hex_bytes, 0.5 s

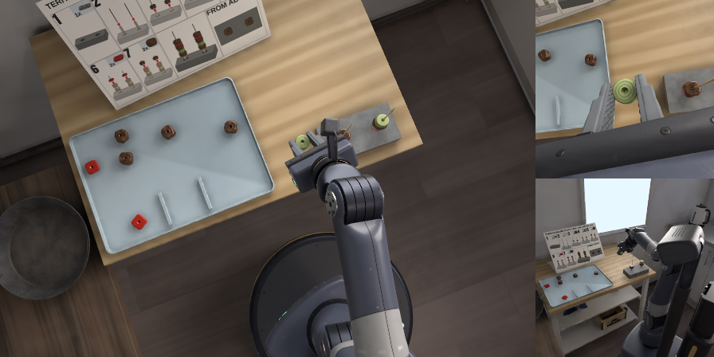R 57 827 167, -28 79 55, 89 0 46, 26. Base. Camera 1869, -1 99 12, 100 1 0

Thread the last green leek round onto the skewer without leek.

7D0CD77B872F7EA922C82800800800
